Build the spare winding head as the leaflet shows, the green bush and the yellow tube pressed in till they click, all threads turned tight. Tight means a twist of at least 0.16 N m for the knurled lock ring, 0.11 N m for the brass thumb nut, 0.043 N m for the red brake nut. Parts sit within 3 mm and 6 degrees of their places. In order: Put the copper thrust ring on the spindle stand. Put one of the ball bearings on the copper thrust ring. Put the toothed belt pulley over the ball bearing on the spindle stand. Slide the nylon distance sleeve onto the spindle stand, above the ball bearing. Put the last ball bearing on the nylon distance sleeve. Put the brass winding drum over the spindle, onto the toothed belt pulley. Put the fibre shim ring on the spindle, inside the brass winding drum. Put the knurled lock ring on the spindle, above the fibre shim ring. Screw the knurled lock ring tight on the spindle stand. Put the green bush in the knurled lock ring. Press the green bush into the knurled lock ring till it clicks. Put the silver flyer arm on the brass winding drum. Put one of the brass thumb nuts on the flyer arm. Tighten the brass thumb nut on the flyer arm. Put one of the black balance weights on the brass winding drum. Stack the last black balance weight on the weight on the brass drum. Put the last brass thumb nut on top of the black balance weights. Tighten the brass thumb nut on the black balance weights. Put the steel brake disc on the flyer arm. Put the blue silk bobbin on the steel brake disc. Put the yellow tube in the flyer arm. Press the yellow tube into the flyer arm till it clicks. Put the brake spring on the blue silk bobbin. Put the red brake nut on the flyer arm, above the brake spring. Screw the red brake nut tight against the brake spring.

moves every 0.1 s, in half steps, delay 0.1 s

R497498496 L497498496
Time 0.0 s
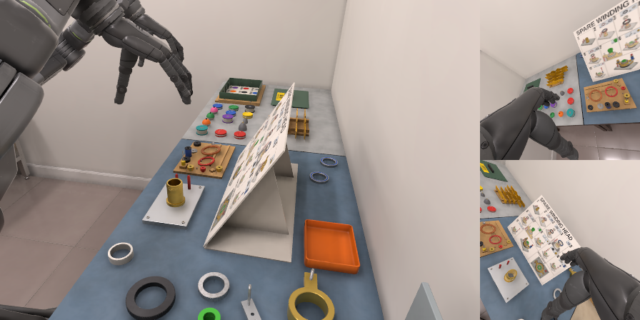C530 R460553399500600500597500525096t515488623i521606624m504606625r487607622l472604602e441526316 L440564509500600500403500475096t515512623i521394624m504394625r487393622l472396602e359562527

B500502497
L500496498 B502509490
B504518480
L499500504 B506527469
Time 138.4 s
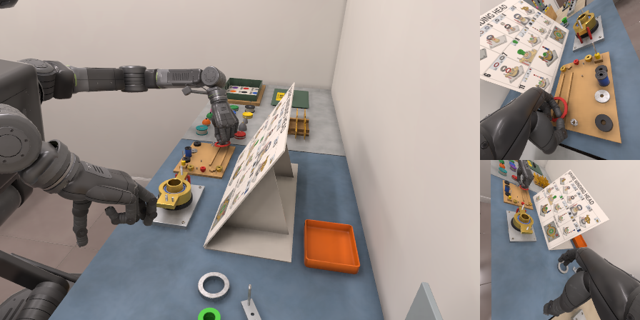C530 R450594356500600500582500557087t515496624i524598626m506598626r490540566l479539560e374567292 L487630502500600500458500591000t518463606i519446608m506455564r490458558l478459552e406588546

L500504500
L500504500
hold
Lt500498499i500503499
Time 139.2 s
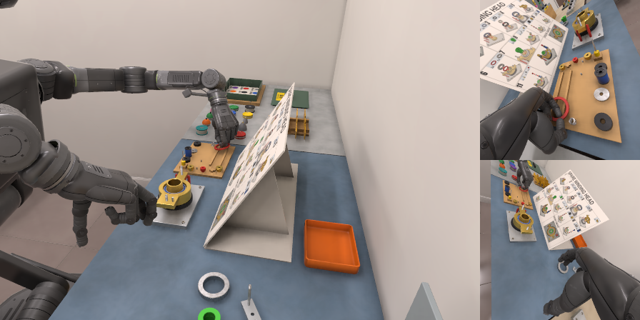C530 R450594356500600500582500557087t515496624i524598626m506598626r490540566l479539560e374567292 L487631502500600500458500591000t517463606i519446608m506455564r490458558l478459552e406589546

Lt500506500i499493500m500501503r500500502l500501502
Li499492500m500500506r500501504l501502503
Lt500503500i499494500m500500506l501503503
Lm500500506l500501504
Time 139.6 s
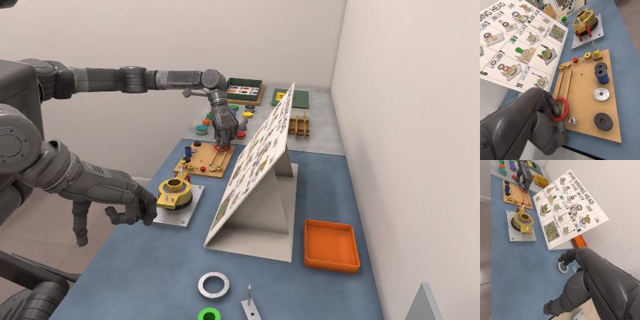C530 R450594356500600500582500557087t515496624i524598626m506598626r490540566l479539560e374567292 L487631502500600500458500591007t517469606i518438608m506456568r490459561l479460554e406589546

Lm500501504r500500502l500500504
Lm500501503
Lr500500502
Lr500500502l500500501
hold
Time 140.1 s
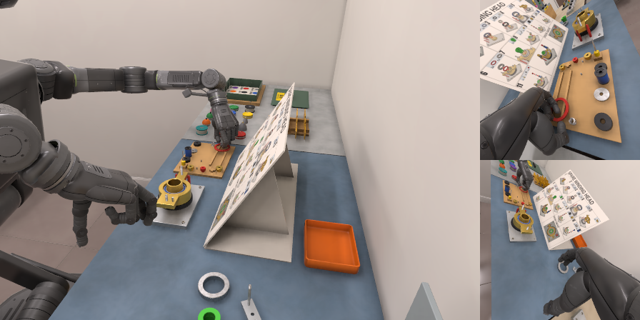C530 R450594356500600500582500557087t515496624i524598626m506598626r490540566l479539560e374567292 L487631502500600500458500591007t517469606i518436608m506457574r490459564l479461559e406589546

Lr500500502
hold
L498488500
L498472500
L498458500
L498454498e504476501
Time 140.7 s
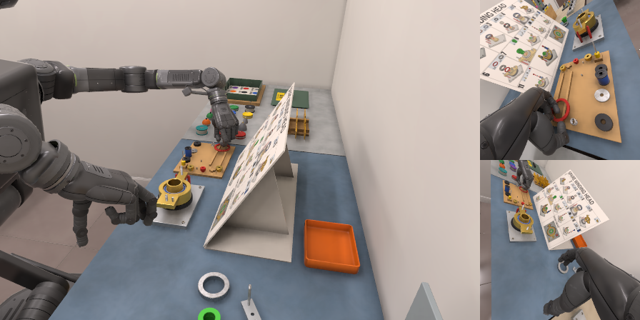C530 R450594356500600500582500557087t515496624i524598626m506598626r490540566l479539560e374567292 L487629502500600500458500591007t517469606i518436608m506457574r490459566l478461559e406589546

L498464498
L498480500
hold
hold
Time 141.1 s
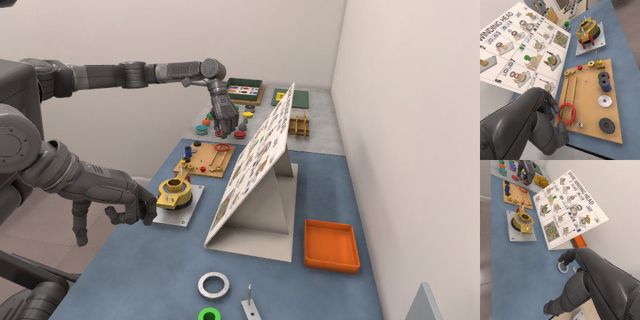C530 R450594356500600500582500557087t515496624i524598626m506598626r490540566l479539560e374567292 L487622502500600500458500591007t517469606i518436608m506457574r490459566l478461559e407585546

L498496500
L498496500t500503505i499496506m500500505
Lt500514514i499484515m499497520
Lt502530518i501469517m498476542
Lt500532512i504466509m500445544
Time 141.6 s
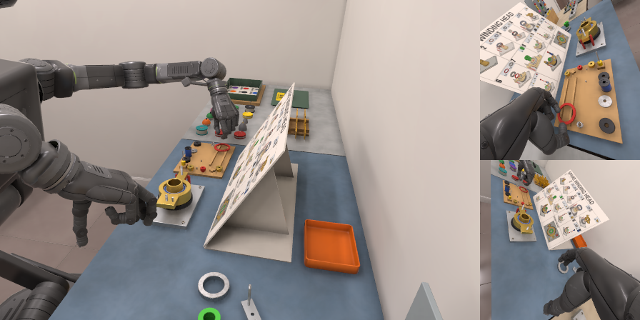C530 R450594356500600500582500557087t515496624i524598626m506598626r490540566l479539560e374567292 L487622502500600500458500591016t517474613i517430616m506457582r490459566l478461559e407585546

Lt498526503i506477500m501447527
Lt497515498i505490498m502462507
Li503497499m501484499
hold
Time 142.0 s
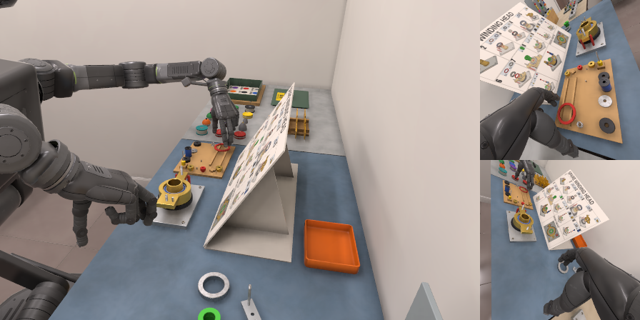C530 R450594356500600500582500557087t515496624i524598626m506598626r490540566l479539560e374567292 L487622502500600500458500591096t516510624i522395624m506400626r490459566l478461559e407585546

L498496500t499496501i501505501m500502500
L498484500500496500500t499490501i500511501m500510500
L498470498500492500500t500488501i500515501m500512500
L499458496500482500500t500488500i500512500m500512500
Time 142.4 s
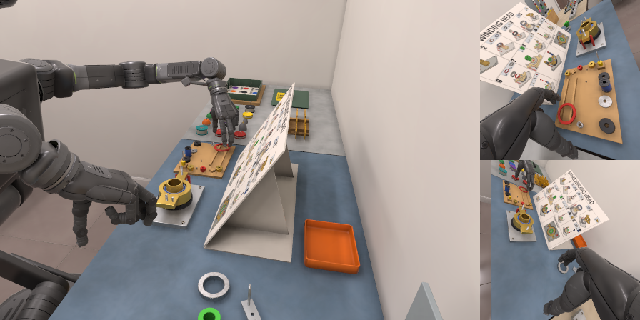C530 R450594356500600500582500557087t515496624i524598626m506598626r490540566l479539560e374567292 L487621502500600500457500590092t515507624i524401625m506399625r490459566l478461559e407585546

L499454494500472500500t500499500i500501500m500501500
L501454492500460500500t500493500i500503500m500504500r500500499l501500499
L501460492500454500500t500495500m500505500r500501500l501500500
L501472492500452500500t500496500m500505500
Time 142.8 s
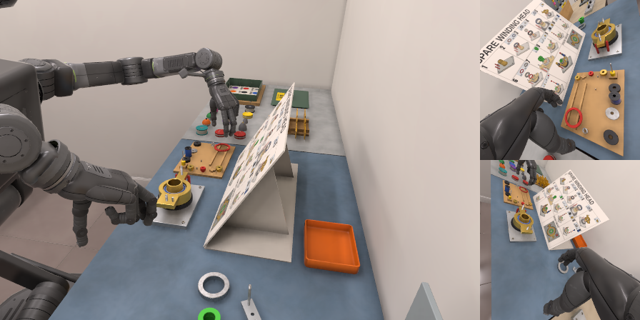C530 R450594356500600500582500557087t515496624i524598626m506598626r490540566l479539560e374567292 L487613501500600500441500581074t515498625i524410625m506407625r490459566l479461559e405581548

L501484492500452500500t500499500m500501500
L501498492500452500500t500494500i500504500m500503500r500500498l500500499
L499508492500452500500t500499500i500501500m500501500r499500500l500500501
L498520490500452498500m500501500l500500501
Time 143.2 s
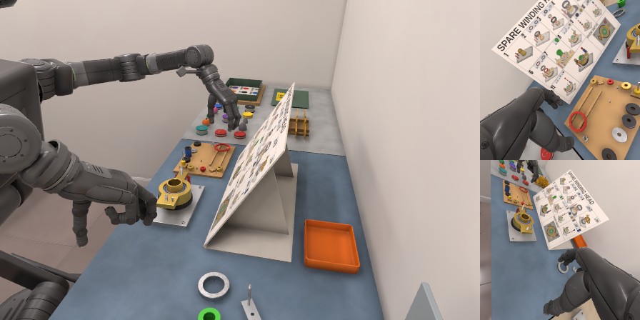C530 R450594356500600500582500557087t515496624i524598626m506598626r490540566l479539560e374567292 L488609499500600500417500556064t515492625i523414625m506412625r491460565l479461559e403579550

L498532490500454500500i500498500r500500501e498500502
L501540492500460500500
L501540496500468500500
L499534496500480500500
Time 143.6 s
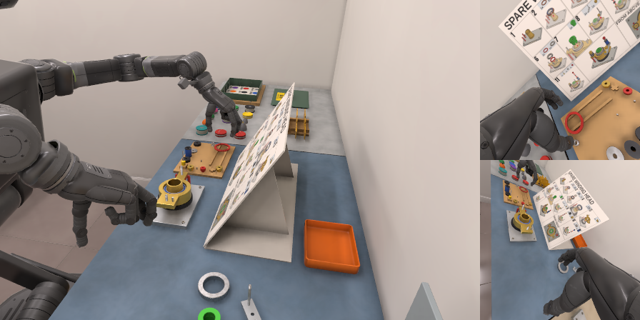C530 R450594356500600500582501557087t515496624i524598626m506598626r490540566l479539560e374567292 L488616497500600500404500528064t515493625i523414625m506413625r490460566l479461560e402580550

L498526498500490500500
L498514498
hold
hold
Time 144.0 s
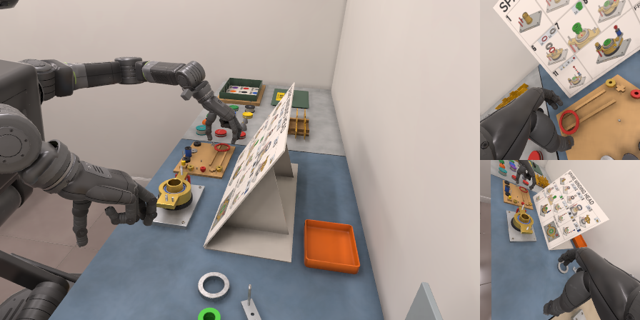C530 R450594356500600500582500557087t515496624i524598626m506598626r490540566l479539560e374567292 L488622497500600500402500518064t515493625i523413625m506413625r490460566l479461560e402582550

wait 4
L498508500
L498518498
L496524499
L498524498
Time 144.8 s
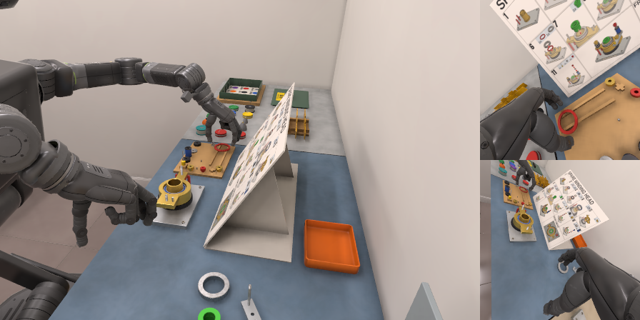C530 R450594356500600500582500557087t515496624i524598626m506598626r490540566l479539560e374567292 L488624497500600500402500518064t515493625i523413625m506413625r490460566l479461560e402583550

L498520500
L498512500
L498504500
hold
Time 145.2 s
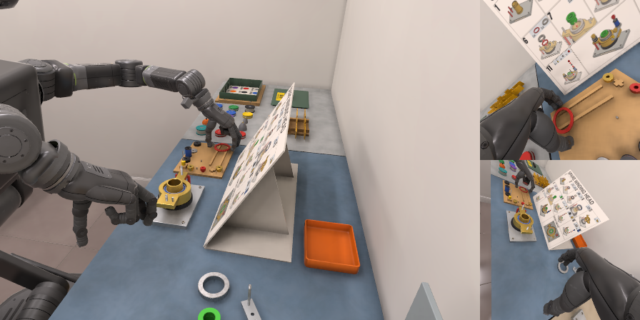C530 R450594356500600500582500557087t515496624i524598626m506598626r490540566l479539560e374567292 L488628496500600500402500518064t515493625i523413625m506413625r490460566l479461560e402584550

hold
Lt500495500i500505500m500505500
hold
L498498500i500505500m500505500
Lt500496500i500505500m500505500
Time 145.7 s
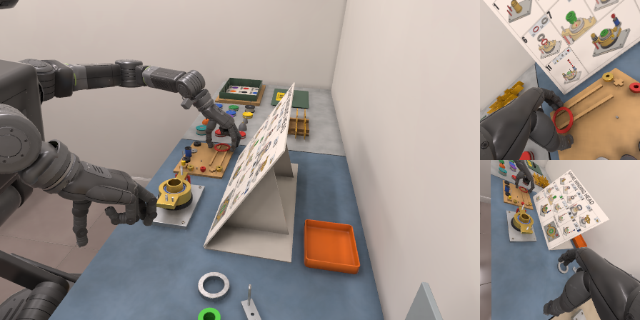C530 R450594356500600500582500557087t515496624i524598626m506598626r490540566l479539560e374567292 L488628496500600500402500518057t515489625i523417625m506417625r490460566l479461560e402585550

Lt500496500i500505500m500505500
Lt500496500i500505500m500505500
Lt500501500i501500500m500501500
Lt500495500i500501500m500501500r500500499l500500499
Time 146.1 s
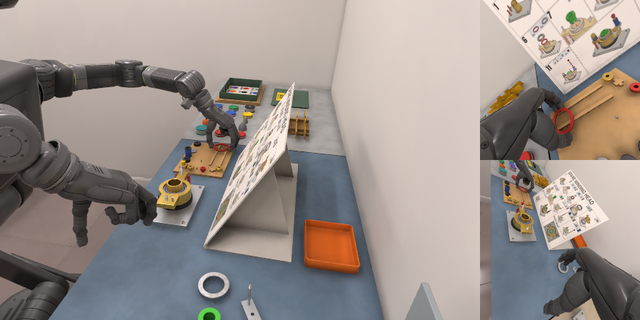C530 R450594356500600500582500557087t515496624i524598626m506598626r490540566l479539560e374567292 L488628496500600500402500518050t515487625i524422626m506422626r490460566l479461560e402585550

Lt500490499i500503500m500503499r500500497l500500497
Ll501500497
Lt500491499i499506499m500506499r500500497l501499497
Lr500500497l501499497
Lr500500497
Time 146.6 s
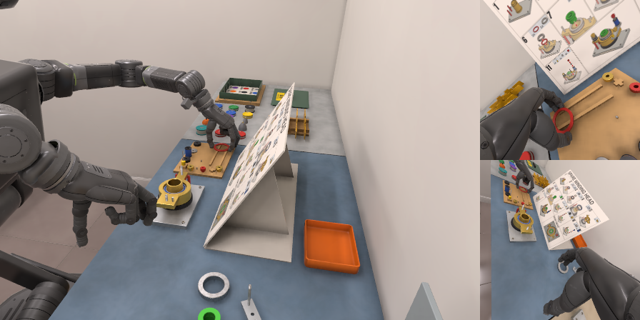C530 R450594356500600500582500557087t515496624i524598626m506598626r490540566l479539560e374567292 L488628496500600500402500518048t515485625i524422626m506422625r490460563l479461557e402585550

Lt501491499r500500497l500500498
hold
Lr500499497l500500498
L498494500
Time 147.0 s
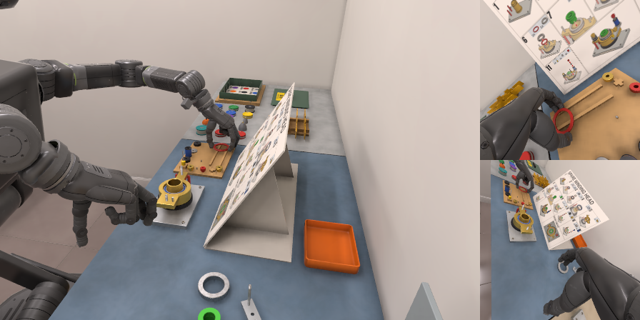C530 R450594356500600500582500557087t515496624i524598626m506598626r490540566l479539560e374567292 L488628496500600500402500518048t515486624i523423625m506423625r491460559l479460554e402585550

L498488500
L498480498i500504500m500504499r499499499l500499499
L497472494500502500500
L494466487500504500500
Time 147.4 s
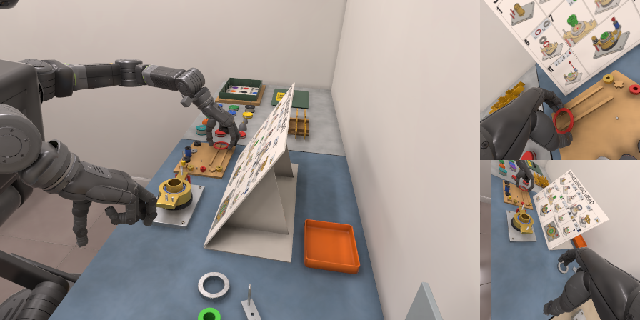C530 R450594356500600500582500557087t515496624i524598626m506598626r490540566l479539560e374567292 L488626496500600500402500518048t515486624i524423625m506423625r490459557l479460552e402584550

L492462479500506500500t500490499r500498499l500499499
L488458470500510500500
L485454462500512500500
L482450457500516500500
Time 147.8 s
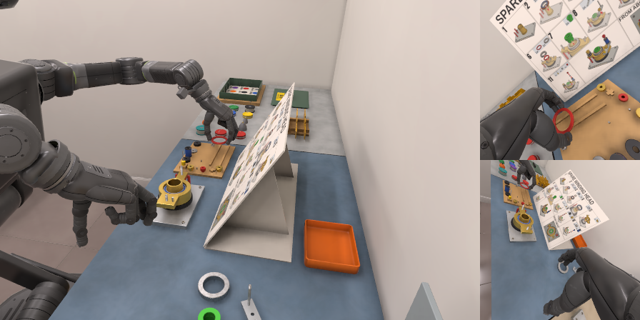C530 R450594356500600500582500557087t515496624i524598626m506598626r490540566l479539560e374567292 L486618491500600500403500524048t515486624i524423626m506422625r490457556l478458551e403582549

L480450447500518500500e518478488
L476450437500522500500
L472454426500524500500
L470462414500528500500
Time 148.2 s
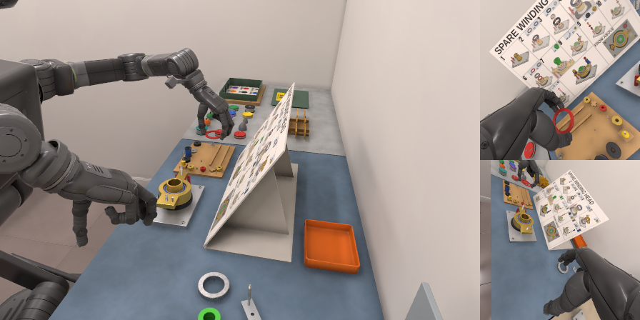C530 R450594356500600500582500557087t515496624i524598626m506598626r490540566l479539560e374567292 L482608480500600500407500537048t515486624i524423626m506422625r490457556l478458551e407578547

L466470405500532500500
L463478401500534500500
L463484401498534500500
L466492403498532500500e539494456
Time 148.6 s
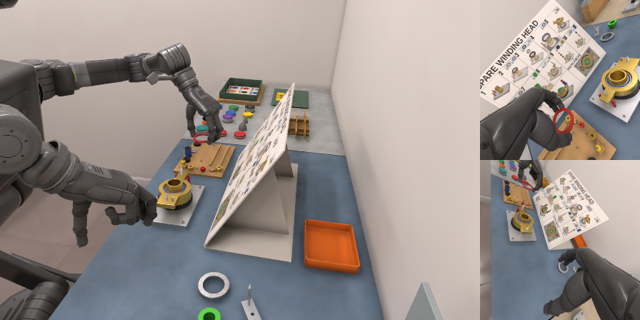C530 R450594355500600500582500557087t515496624i524598626m506598626r490540566l479539560e374567292 L475603460500600501418500557048t515486624i524423626m506422625r490457556l478458551e415577540

L466498407498532500500
L467504412500530500500
L469512420500528500500
L473516430500524500500
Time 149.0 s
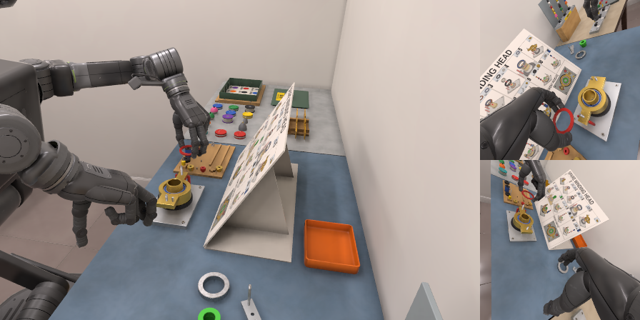C530 R450594355500600500582500557087t515496624i524598626m506598626r490540566l479539560e374567292 L468603441500600501432500574048t515486624i524423626m506422625r490457556l478458551e422576530

L476516437498522500500
L480516447498518500500
L481518455498516500500
L485518464500512500500
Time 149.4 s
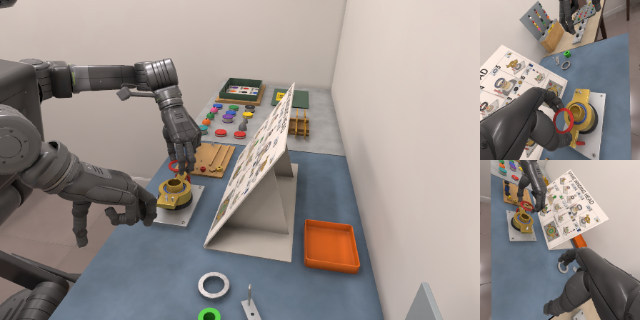C530 R450594355500600500582500557087t515496624i524598626m506598626r490540566l479539560e374567292 L464607428500600500444500583048t515486624i524423626m506422625r490457556l478458551e428579522

L487518474500510500500
L491518483
L495516493498504498500
L498508498
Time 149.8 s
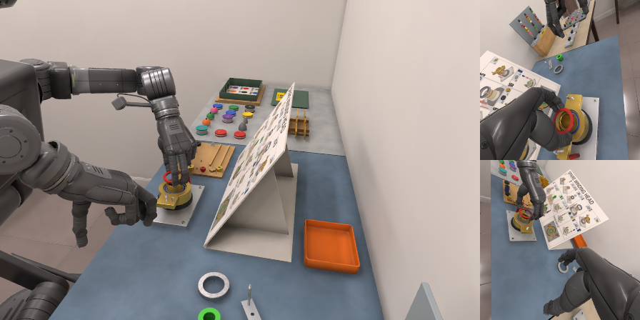C530 R450594355500600500582500557087t515496624i524598626m506598626r490540566l479539560e374567292 L461611423500600500449500586048t515486624i524423626m506422625r490457556l478458551e429581517

hold
Lt502490499m500505499
hold
hold
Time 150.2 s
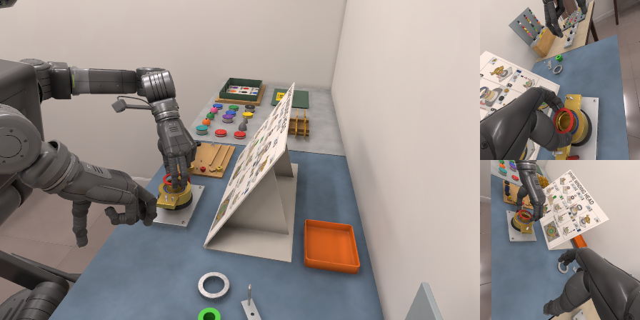C530 R450594355500600500582500557087t515496624i524598626m506598626r490540566l479539560e374567292 L461612422500600500450501587048t516486624i524423626m506422625r490457556l478458551e429582518

hold
hold
hold
Lt500491499
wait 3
L498500502
L501504504e500494500
L501506504
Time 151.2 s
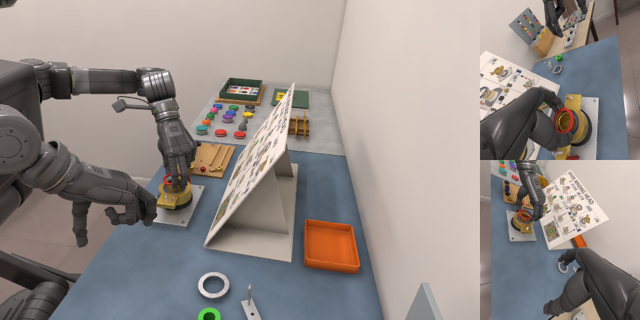C530 R450594355500600500582500557087t515496624i524598626m506598626r490540566l479539560e374567292 L461612422500600499450501587048t516486624i524423626m506423625r490457556l478458551e429582518

L500506502500500500500
L498508502
L498508500t499491499
L498508502
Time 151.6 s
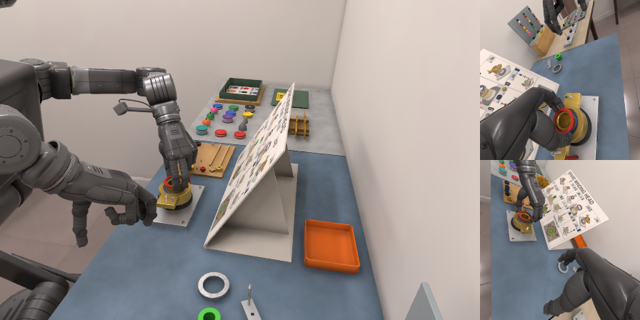C530 R450594355500600500582500557087t515496624i524598626m506598626r490540566l479539560e374567292 L462614423500600500450500587048t516486624i524423626m506423625r490457556l478458551e429582518

L498508502
L498506502
hold
hold
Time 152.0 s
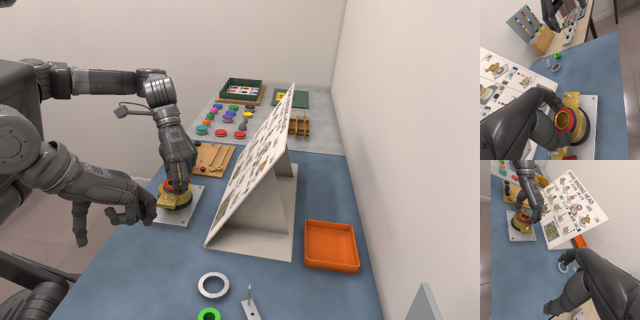C530 R450594355500600500582500557087t515496624i524598626m506598626r490540566l479539560e374567292 L462616423500600500450500587048t515486624i524423626m506423625r490457556l478458551e429583518

Lt500493499i500504499m500504499
Lt500498500i500501500m500501500
Lt500501500i500499500m500499500
Lt500501500i500498500m500498500
Lt500502500i500498500m500498500
Lt500502500i500497500m500497500
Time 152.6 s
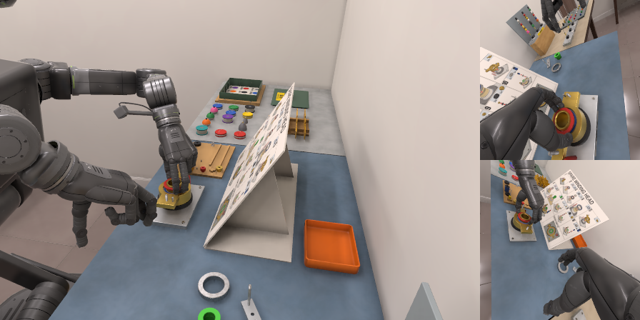C530 R450594355500600500582500557087t515496624i524598626m506598626r490540566l479539560e374567292 L462616423500600500450500587051t516488624i524421626m506421625r490457556l478458551e429583518

Lt500505500i500494500m500494500r500501501l500501501
Lt500503500m500493500r500501502
Li500497500r500502506l501502505
Lm500497500r500501504l501501504
